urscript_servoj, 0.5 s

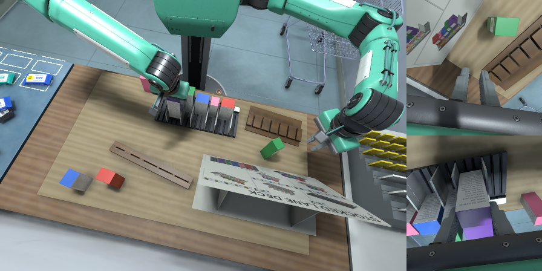R joints 119 23 -119 104 -51 72 75, 491 -57 146, -26 4 -97, -17 -99 0, 48. L joints 101 53 -92 82 95 -98 137, 655 396 196, 0 0 -100, -95 -30 0, 18. Torso joints 593. Base. Camera 876 19 728, -39 5 -92, -3 100 7
servoj([2.0746, 0.3936, -2.0765, 1.8140, -0.8947, 1.2606, 1.3008]) # right
rq_move(143) # right
servoj([1.7668, 0.9255, -1.5987, 1.4372, 1.6654, -1.7127, 2.3892]) # left
rq_move(214) # left
set_torso([0.593])
set_base([0.000, 0.000, 0.0000])

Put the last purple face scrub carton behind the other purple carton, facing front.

servoj([2.0689, 0.3947, -2.0792, 1.8172, -0.9020, 1.2536, 1.3031]) # right
rq_move(108) # right
servoj([1.7673, 0.9247, -1.5985, 1.4359, 1.6658, -1.7135, 2.3889]) # left
set_base([0.000, 0.000, -0.0002])
